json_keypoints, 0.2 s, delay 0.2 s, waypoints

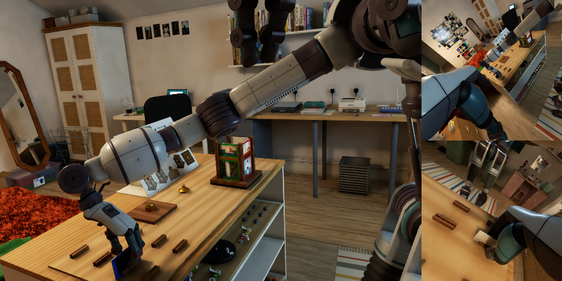R 694 23 47, 0 -1 -100, -94 34 0, 22, tips 21 37 153, 34 79 154, 10 80 154. L 247 454 572, 0 1 -100, -71 70 0, 119, tips 22 14 152, 30 -130 154, 6 -130 154. Base. Camera 294 758 568, 17 -95 -25, -98 -16 -8
{"right": {"points": [694.4, 24.0, 166.9, 713.9, 15.9, 46.9, 674.1, 30.4, 47.0], "thumb": [21.0, 36.7, 153.1], "index": [34.1, 79.4, 154.3], "middle": [9.5, 79.5, 154.2]}, "left": {"points": [246.9, 453.7, 691.7, 197.5, 503.1, 571.9, 296.4, 405.4, 571.5], "thumb": [21.5, 13.7, 151.9], "index": [29.9, -129.6, 153.6], "middle": [5.8, -130.2, 154.5]}, "base": [0.0, 0.0, 0.000]}

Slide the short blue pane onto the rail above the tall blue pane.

{"right": {"points": [693.7, 23.3, 167.2, 710.4, 17.5, 47.2, 677.2, 29.2, 47.2], "thumb": [21.0, 41.2, 153.1], "index": [34.1, 75.9, 154.3], "middle": [9.5, 75.5, 154.2]}, "left": {"points": [246.9, 453.1, 692.0, 197.5, 502.5, 572.2, 296.4, 404.8, 571.8]}}
